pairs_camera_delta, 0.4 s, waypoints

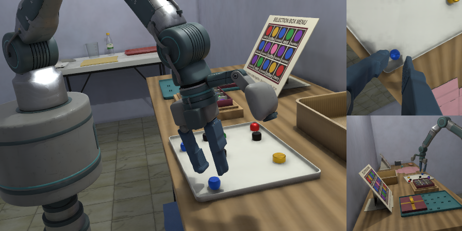R 93 103 639, 30 93 21, 79 -12 -60, 31. Base. Camera 376, -11 -94 -33

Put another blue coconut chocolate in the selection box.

position x=+2 y=+32 z=+14 rotation rx=-0.4 ry=+0.0 rz=-0.2 | base forward=+0 left=+0 turn_left=+0.0
